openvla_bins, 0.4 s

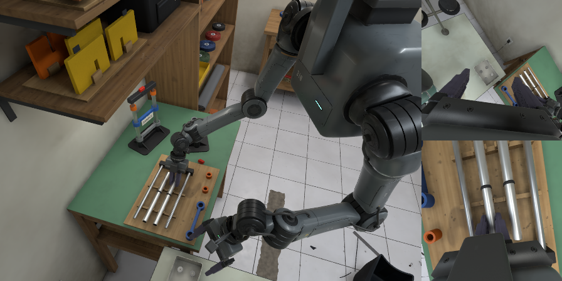R -167 194 1267, -16 91 39, -96 -24 16, 19. L -22 314 769, -57 62 53, -44 -78 44, 94. Base. Camera 1088, 5 -69 -73

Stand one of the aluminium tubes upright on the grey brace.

129 116 117 130 126 127 0 128 128 128 128 128 128 255 128 128 128
